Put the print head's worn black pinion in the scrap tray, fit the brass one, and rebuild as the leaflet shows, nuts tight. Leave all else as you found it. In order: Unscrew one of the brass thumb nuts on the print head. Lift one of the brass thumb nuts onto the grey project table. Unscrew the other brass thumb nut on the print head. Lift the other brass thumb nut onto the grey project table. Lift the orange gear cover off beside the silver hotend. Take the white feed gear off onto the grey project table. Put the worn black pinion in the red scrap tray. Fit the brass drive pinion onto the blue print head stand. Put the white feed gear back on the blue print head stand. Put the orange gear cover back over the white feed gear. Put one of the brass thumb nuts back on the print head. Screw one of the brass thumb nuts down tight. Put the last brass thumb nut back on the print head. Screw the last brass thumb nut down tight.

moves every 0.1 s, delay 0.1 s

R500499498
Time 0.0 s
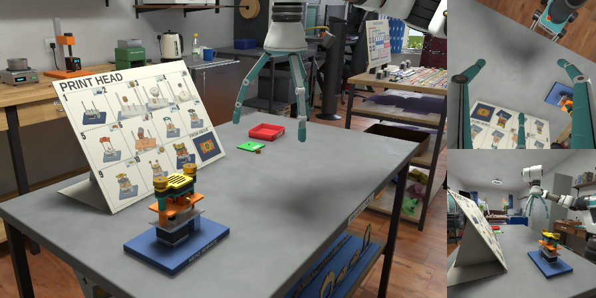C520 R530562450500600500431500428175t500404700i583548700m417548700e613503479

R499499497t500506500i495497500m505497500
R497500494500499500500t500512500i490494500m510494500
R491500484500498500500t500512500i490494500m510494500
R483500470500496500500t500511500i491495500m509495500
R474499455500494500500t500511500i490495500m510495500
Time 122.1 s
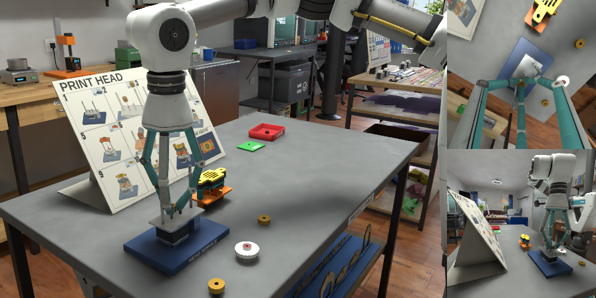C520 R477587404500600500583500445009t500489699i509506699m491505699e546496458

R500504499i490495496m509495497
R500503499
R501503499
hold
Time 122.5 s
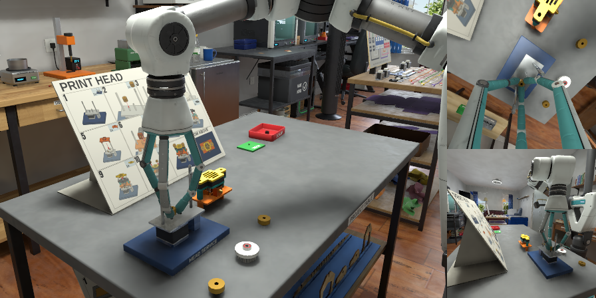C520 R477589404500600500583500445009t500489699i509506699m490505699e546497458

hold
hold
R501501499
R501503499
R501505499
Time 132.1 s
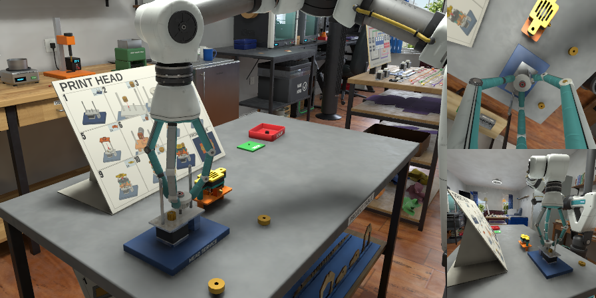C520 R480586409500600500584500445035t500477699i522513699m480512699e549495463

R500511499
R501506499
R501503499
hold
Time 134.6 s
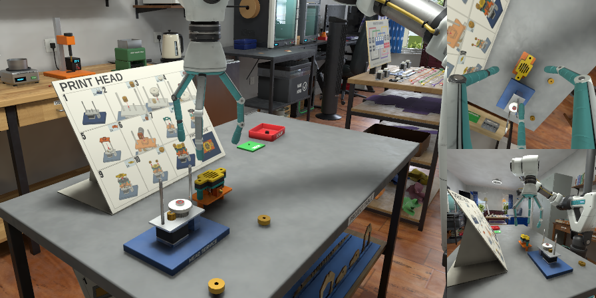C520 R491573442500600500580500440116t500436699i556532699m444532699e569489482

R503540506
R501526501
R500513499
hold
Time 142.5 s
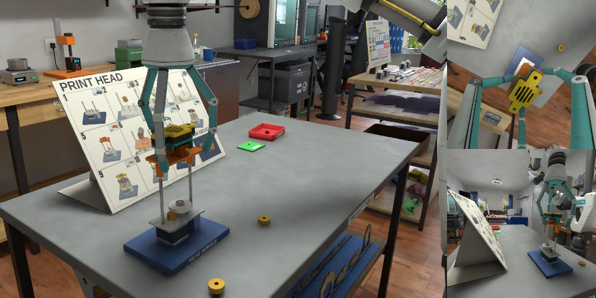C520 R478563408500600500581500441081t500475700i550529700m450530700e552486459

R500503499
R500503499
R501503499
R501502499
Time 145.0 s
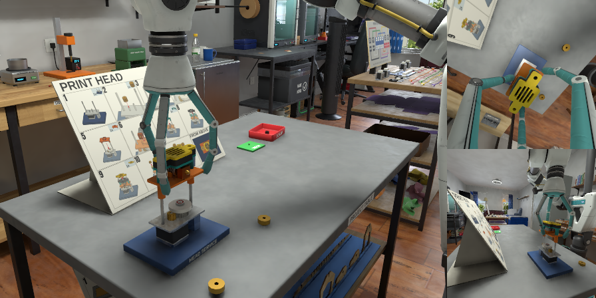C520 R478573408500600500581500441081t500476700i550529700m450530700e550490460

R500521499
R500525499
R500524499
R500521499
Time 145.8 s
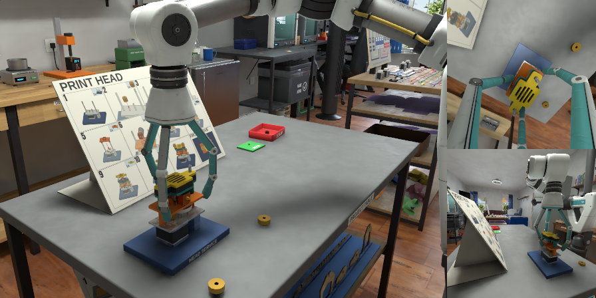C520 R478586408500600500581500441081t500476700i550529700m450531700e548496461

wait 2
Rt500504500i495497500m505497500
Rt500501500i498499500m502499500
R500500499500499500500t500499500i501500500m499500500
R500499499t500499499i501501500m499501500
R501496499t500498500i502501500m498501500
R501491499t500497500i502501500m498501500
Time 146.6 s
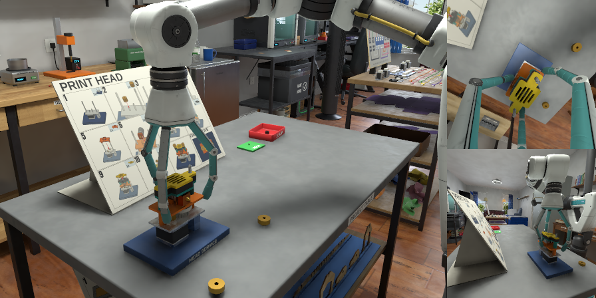C520 R478586408500600500581500441084t500474700i551530700m448531700e548496461

R501480498t500493500i505503500m495502500
R501467498500499500500t500483500i509505500m490505500
R502454499500497500500t500475500i513507500m486507500
R507448501500492500500t500470500i514508500m485508500e511478499
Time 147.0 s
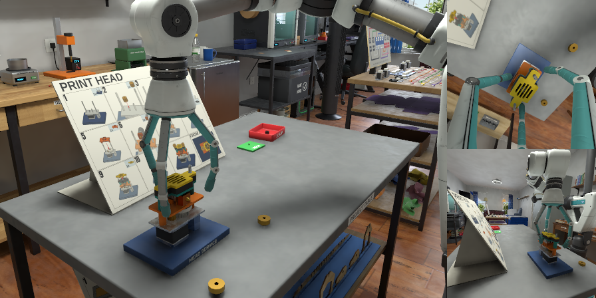C520 R478579408500600500581500442105t500461700i559535700m440535700e549492461

R517453505500479500500t500479499i509505499m491504499e517479508
R528462509500464500500t500490499i503501499m498501499
R539477513500451500500i498499500m502499500
R546490516500442500500i497498500m503498500
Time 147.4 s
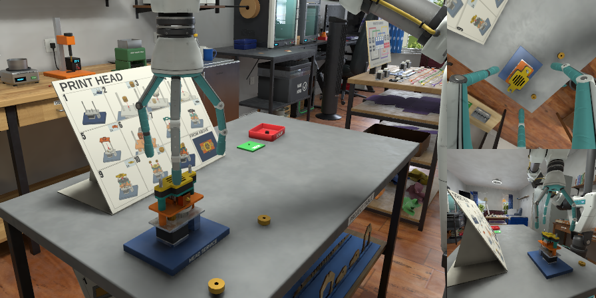C520 R484564410500600500594500466137t500435699i569540699m430540699e557486466

R550506517501438500500i496498500m504498500
R551520517501436499500i496497500m504498500
R550537517501435499500i496498500m504498500e524529543
R549551517501436499500i496498500m504498500e522536541
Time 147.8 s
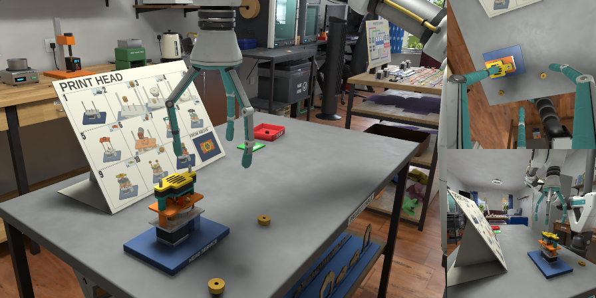C520 R501566416499600500593501537130t500436699i565537699m434538700e565492481

R547561516500438499500i496498500m504497500e521542539
R545564515500443499500i496497500m504498500e519545534
R535559511500455499500i496497500m504498500e515539526
R524548507500469499500i496498500m504498500e509532517
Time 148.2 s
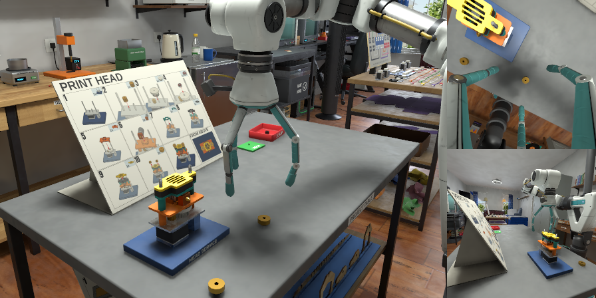C520 R516587423499600500547500588123t500436699i560534699m439535700e572505492

R513533502500483500500i497498500m504497500
R505520500
hold
R500502499
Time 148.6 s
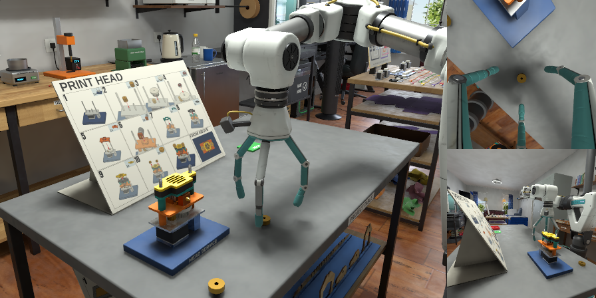C520 R521598424500600500527500596117t500436699i556532699m444533699e573511495

hold
hold
Rt500506500i494497500m505497500
R500500498t500511500i489494500m510494500
Rt500512500i489494500m511494500
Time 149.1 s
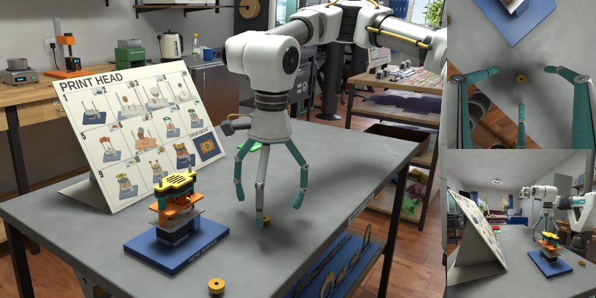C520 R521598424500600500528500596110t500439699i553530699m447531699e573511495

Rt500512500i489494500m511494500
Rt500512500i489494500m510494500
Rt500512500i489494500m510494500
Rt500512500i490494500m510494500
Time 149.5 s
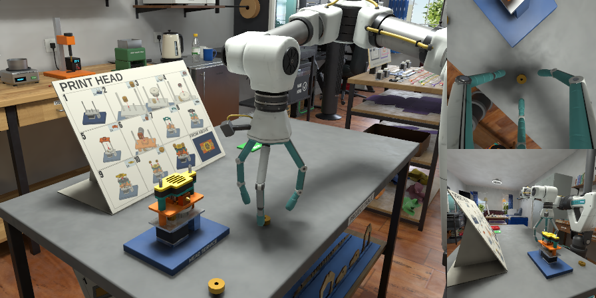C520 R521599424500600500528500596076t500456699i538522699m461523699e573511495

Rt500512500i490494500m510494500
R500499499t500512500i490494500m510494500
Rt500512500i490494500m510494500
Rt500505500i496498500m509495500
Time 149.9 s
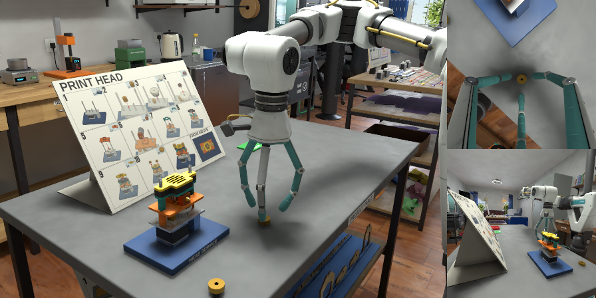C520 R521599424500600500528500596047t500472700i526515699m473515700e573511495

Rt500504500i496498500m504498500
hold
Rt500507498i493496498m506497498
Rt500501500i501500500m501500500
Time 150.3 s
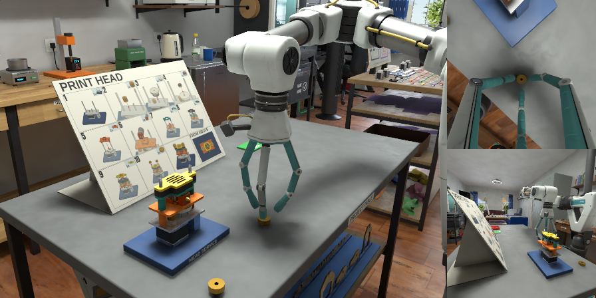C520 R521599424500600500528500596034t500477699i520512699m479512699e573511495

Rt500504499i496497499m505497499
Rt500497501i502501501m498501501
R499501498
R499503498501500499500
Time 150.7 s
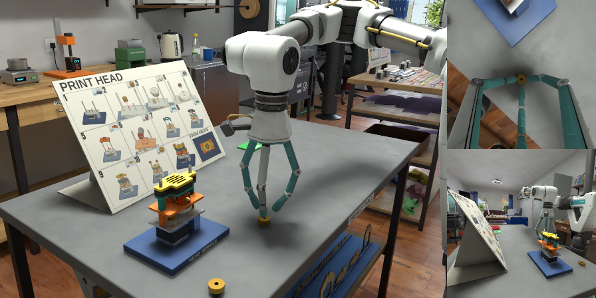C520 R521599424499600500528500596030t500479699i519511699m481511699e573511495

R499506498
R499508498
R499509498
R500509498
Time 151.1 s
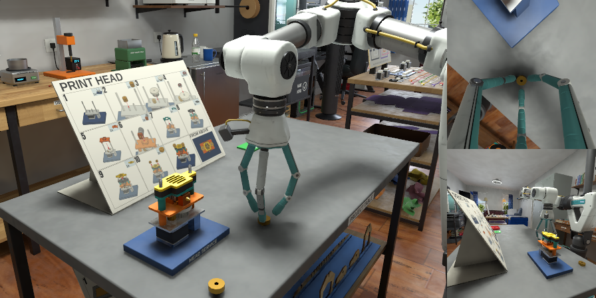C520 R521601424500600500528499596032t500478699i520511699m481511699e571512494

R500509499
R500508499
R500506499
R500504499
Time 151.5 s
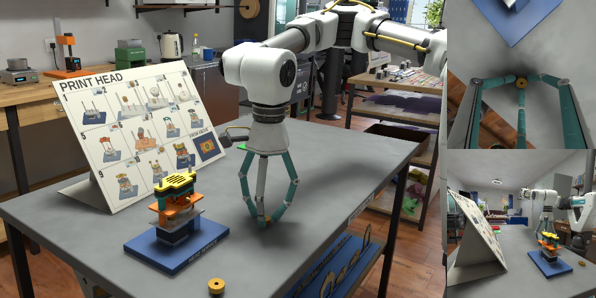C520 R521604424500600500528499596032t500478699i520511699m481511699e571514494

hold
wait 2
Rt500502500i498499500m502499500
Rt500505500i497498500m504498500
Ri497498500
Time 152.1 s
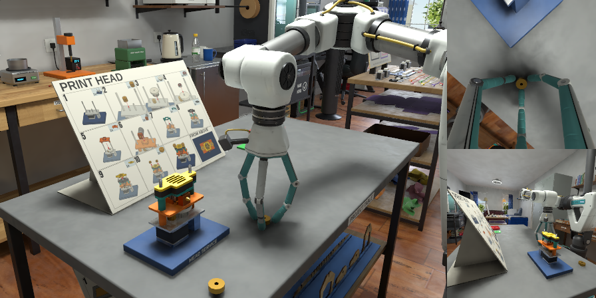C520 R521605424500600500528499596030t500479699i519511699m482511699e571515494

Rt500505500i497498500m504497500
Rt500505500i497498500m504497500
Rt500499500i497498500m500499500
Rt500503499i497498499m504497499
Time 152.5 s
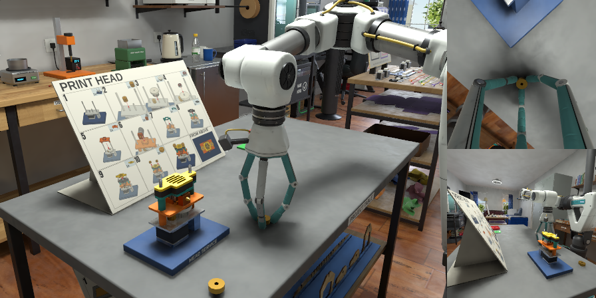C520 R521605424500600500528499596022t500484700i516509699m485509700e571514494

Rt500509497i489494496m512493496
Rt500516494i483491493m519490492
Rt500512496i486492495m515492494
Rt500510497
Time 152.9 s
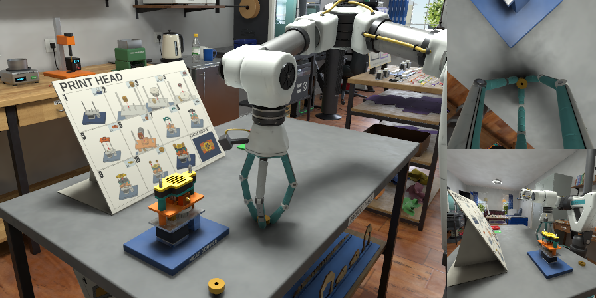C520 R521605424500600500528499596019t500486698i515509699m486508699e571515494

R500496498i485491494
R500491498500499500500
R497477498500495500500
R493462497500488500500
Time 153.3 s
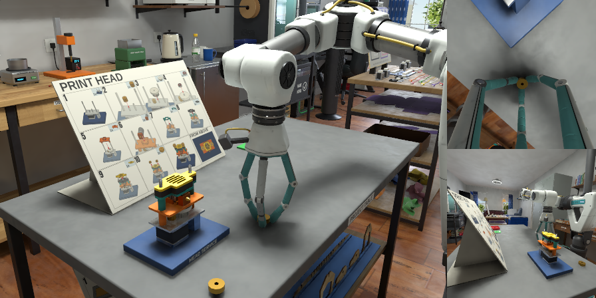C520 R520604424500600500527500596019t500485699i515509699m486508699e571513494

R483445494500473500500
R474434491500458500500
R465429489500444500500e486477482
R461430487500436500500t500512497i483490494m516492494e481479477
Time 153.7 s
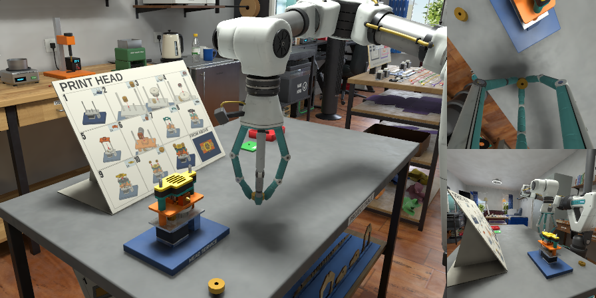C520 R514585422500600500494500600019t500485699i515509699m486508699e569506490

R459440487500432500500t500513496i481489493m518491493e477485475
R458454486500431500500t500515495i479488492m520490492
R458472487500431500500i479488491
R459486487501431500500
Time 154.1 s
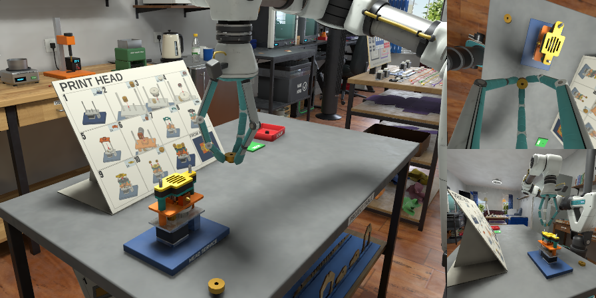C520 R500566418500600500425500567019t500486699i515508699m487508699e560503481

R461497489501435500500
R465502490500442501500
R475507492500458501500
R485508495500474501500
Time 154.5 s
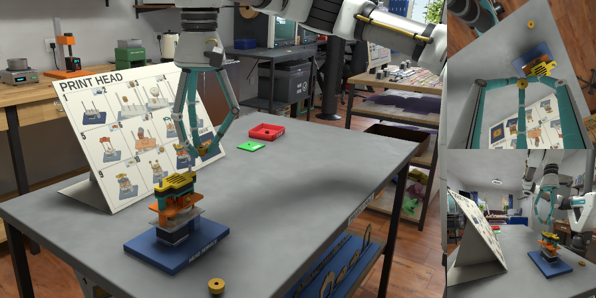C520 R488565415501600500400501500019t500486699i515509699m487508699e552507473

R493506497
hold
hold
hold
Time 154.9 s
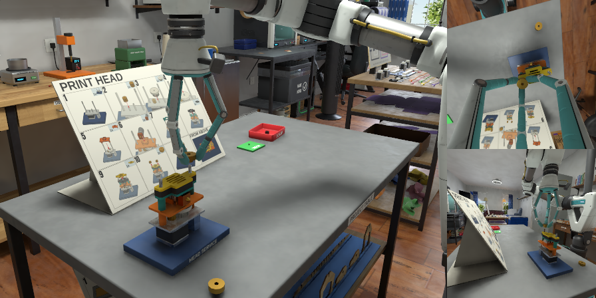C520 R485567414500600500401500484019t500486699i515508699m487508699e551508473

hold
R501500499
R501500499500499500500
R501501500
R501502500
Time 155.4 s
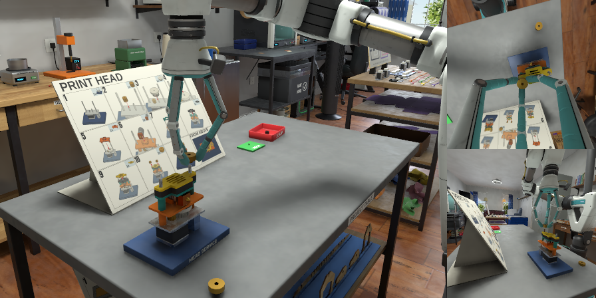C520 R485568414500600500401500483019t500486699i515508699m487508699e551508473

R501503499
R501503499
R500504499
R500504499
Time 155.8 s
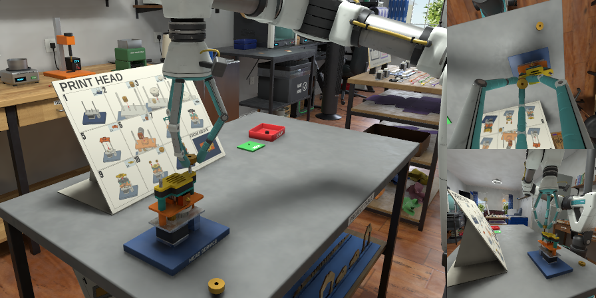C520 R485569415500600500401500483019t500486699i515508699m487508699e551509473

hold
R500502498
hold
R500501498
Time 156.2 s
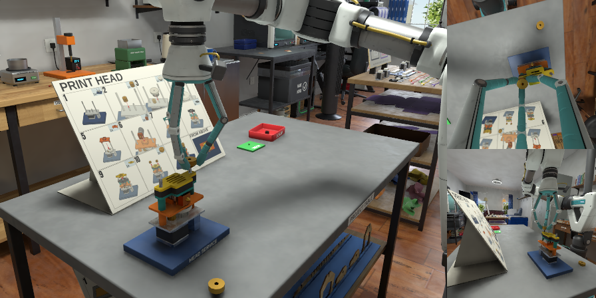C520 R485570415500600500401500483019t500486699i515508699m487508699e551509474

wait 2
Ri478488491
hold
R501500499
R501502499
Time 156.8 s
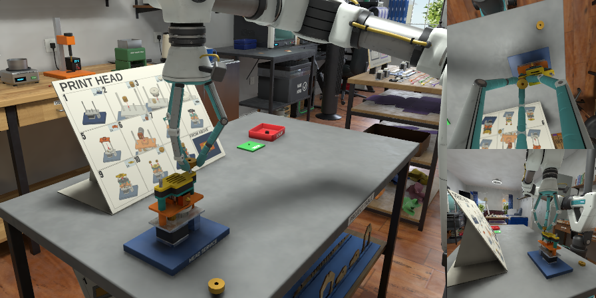C520 R485570415500600500401500483019t500486699i515509699m487508699e551510474

R500504499
R500505499
R500504498501513500500
R500502498501535500500e502495500
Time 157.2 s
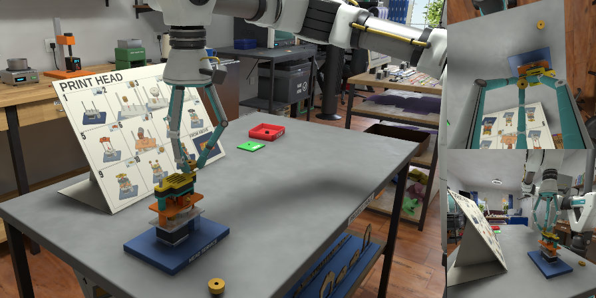C520 R485572415500600500401500484019t500486699i515509699m487508699e551510474

R500500497500556500500t501511496i481491492m517492493
R500500497500568500500t501509497i483492493m514492494
R500500497500572500500t501511496i481491492m517491493
R500500497500572500500t501513496i478490492m519490493
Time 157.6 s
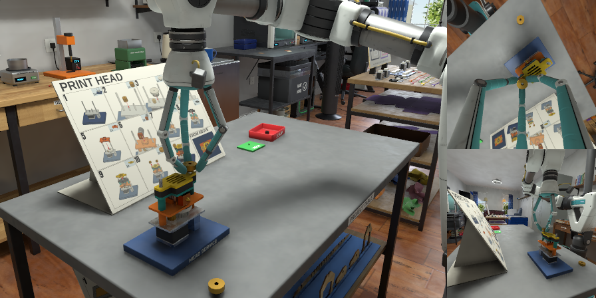C520 R485572415500600500410500544019t500485699i516508699m487509699e551507473

R500500497500572501500t501514495i477489491m520489492
R499500498500573501500t501514496e503489499
R499500498500573500500t501513496i478489491
R499500498500573500500
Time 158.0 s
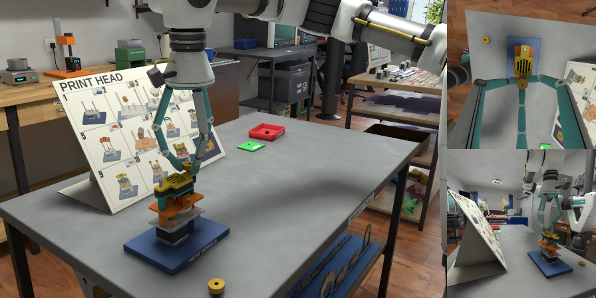C520 R485572414500600500473500596019t500485699i515508698m487509699e552504472

R499500498500573500500
R499500499500573500500
R499500499500573501500e502488496
R499500499500573500500
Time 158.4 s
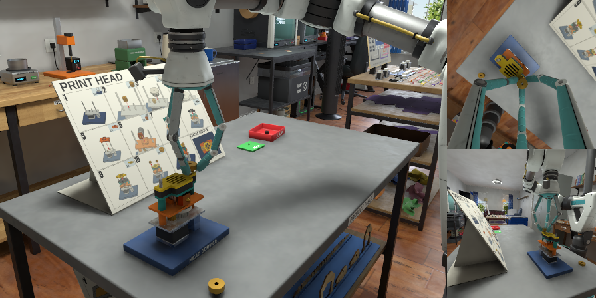C520 R485572414500600500555500584019t500485699i515508698m487509699e553500471

R499500499500573500500
R499500500500573500500
R499500500501573500500e503485494
R500500500501572500500
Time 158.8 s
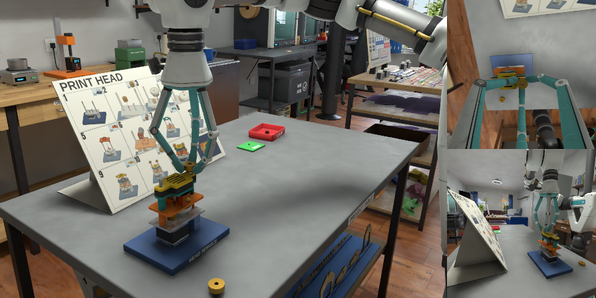C520 R485572414500600500599500514019t500485699i515508698m487509699e554495470

R500500500500572500500
R500500500500573501500
R500500500500573501500e505483493
R501500500500573500500
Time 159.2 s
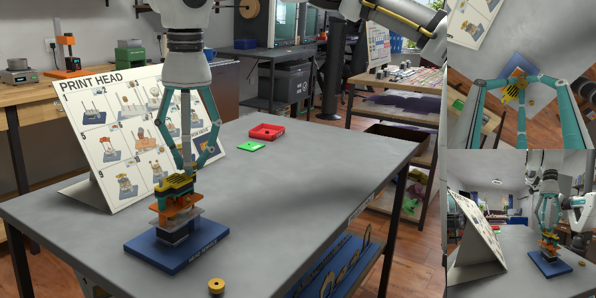C520 R484572414500600500576500435019t500486699i515508698m487509699e555490468

R501500500500573500500
R501500500500573500500
R502500500500573500500e505479487
R502500499500572500500
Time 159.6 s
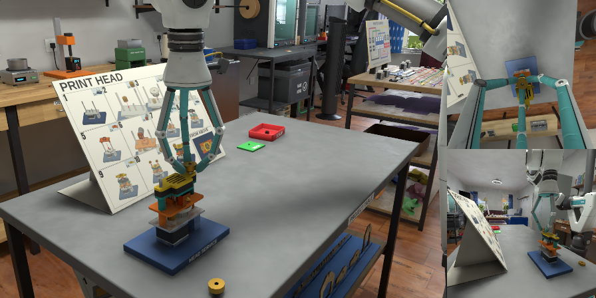C520 R484572415500600500501500400019t500486699i515508698m487509699e557483464

R502500499500560500500
R501500499500537500500
R501500499500517500500
hold
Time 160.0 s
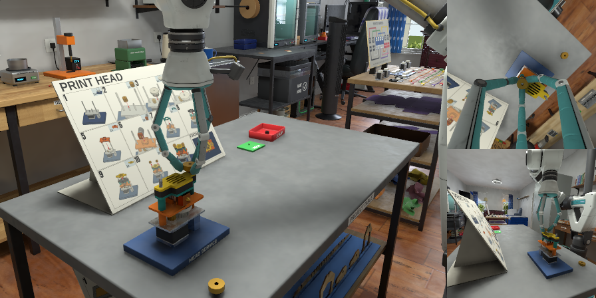C520 R485572415500600500443500418019t500486699i515509698m487509699e559478461

hold
hold
R501500498500498500500t501510497i483492494m514491495
R501500498500494500500t500503499i494497498m505497498
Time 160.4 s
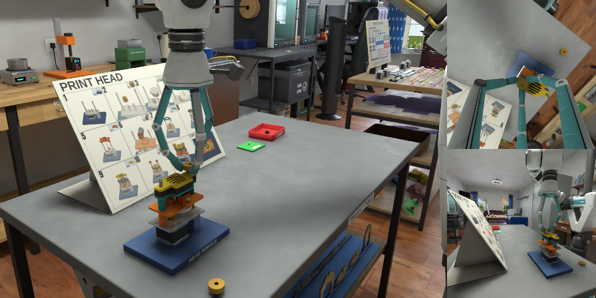C520 R485572415500600500441500419019t500486699i515509698m487509699e559478461

R501500498500473500500t500499500i501500500m500501500
R500500498500450500500t500499500i501500500m499501500
R500500499500433500500t500498500i502500500m500501500
R500499498500427500500t500498500i502501500m500502500
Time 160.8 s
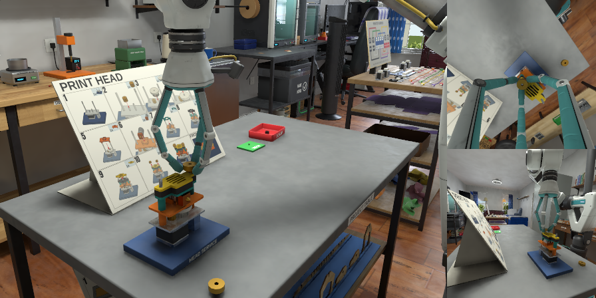C520 R485573415500600500482500402024t500484699i517510699m484510699e558482464

R500498499501425500500t500497500i503501500m499502500
R500498498501424500500i501501500
R500499498501424500500i499499500m499501499
R500499498500424500500t500498500i499499500
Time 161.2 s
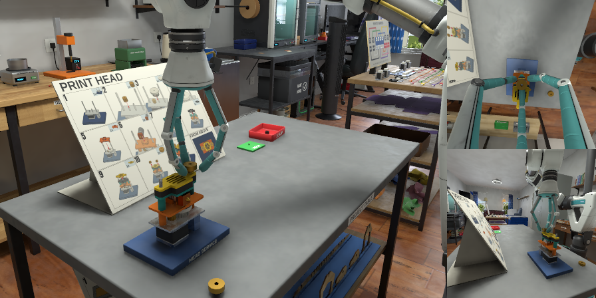C520 R485572415500600500565500424028t500481699i518511699m483512699e556489468

R500499499500424500500i500500501m498500500
R500499498500424500500t500498501e495516505
R500499498501424500500i501501501
R500499498501424500500t500499500
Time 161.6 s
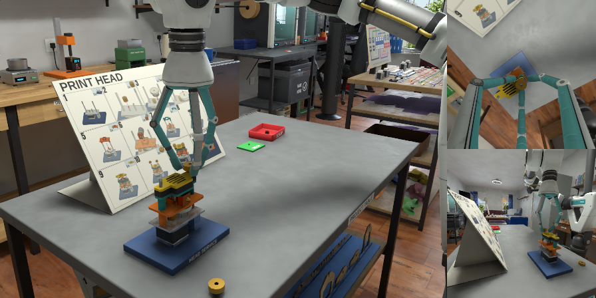C520 R485572415500600500600500502031t500478700i519511700m481512699e554495470

R500499498501424500500
R500499499500424500500
R500499499500424500500
R500499498500424500500
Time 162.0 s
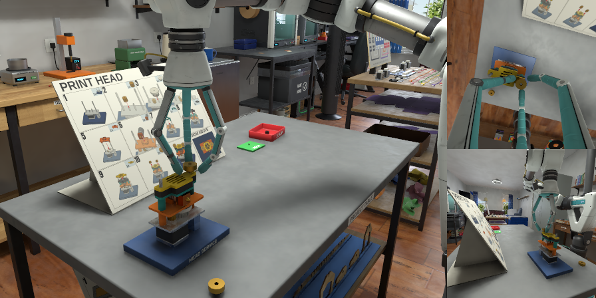C520 R485572415500600500562500579031t500478699i519511700m481512699e553500472

R500499498501424500500
R500499498501424500500e497509501
R500499498501424500500
R500499498500425499500
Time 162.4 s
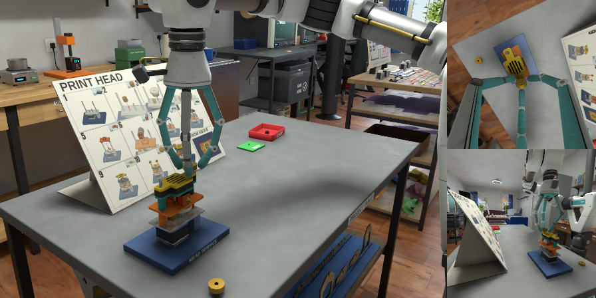C520 R485572415500600500478500598031t500478699i519511700m481512699e552504473

R500499498500425499500
R500499498500424499500
R500499499500424500500
R501499498500428500500
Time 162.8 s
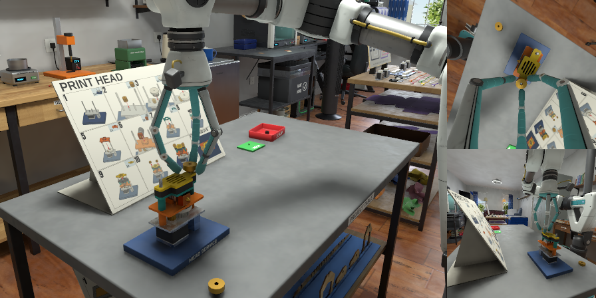C520 R485572414500600500411500545031t500478699i519511700m481512699e551508473

R500499499500449500500
R500499498501472500500
R500499498
hold
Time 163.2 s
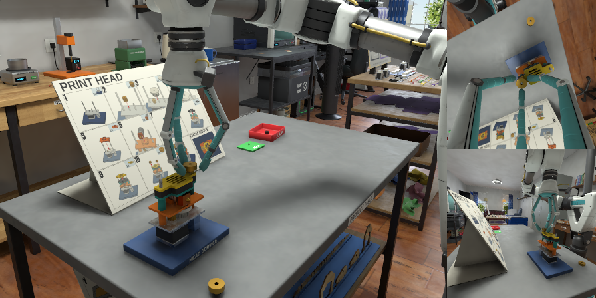C520 R485572414500600500400500502031t500478699i519511700m481512699e550510473

hold
hold
Rt500504500i495497499m503497500
hold
Rt500504500m504497500
